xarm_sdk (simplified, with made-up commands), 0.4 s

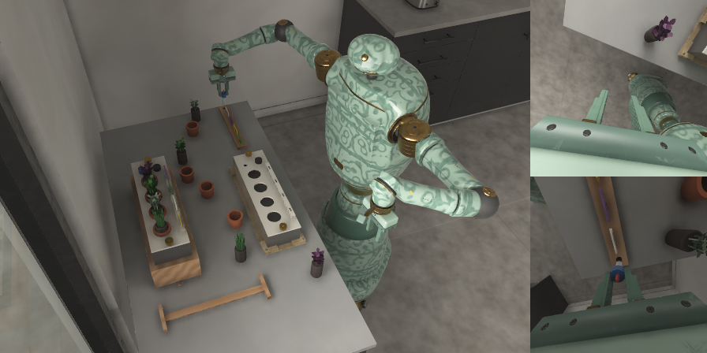R 339 -630 108, -1 -1 -100, 98 -18 0, 22. L 330 408 242, -1 1 -100, -5 -100 0, 38. Base. Camera 1076 1020 1438, -35 -60 -72, -87 50 0
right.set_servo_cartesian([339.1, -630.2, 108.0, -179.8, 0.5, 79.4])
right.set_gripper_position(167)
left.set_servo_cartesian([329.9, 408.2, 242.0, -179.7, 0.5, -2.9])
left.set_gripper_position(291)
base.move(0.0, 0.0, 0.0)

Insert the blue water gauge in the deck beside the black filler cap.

right.set_servo_cartesian([351.6, -588.1, 154.7, -179.6, 0.4, 79.4])
right.set_gripper_position(0)
left.set_servo_cartesian([330.0, 408.1, 242.0, -179.7, 0.5, -2.9])
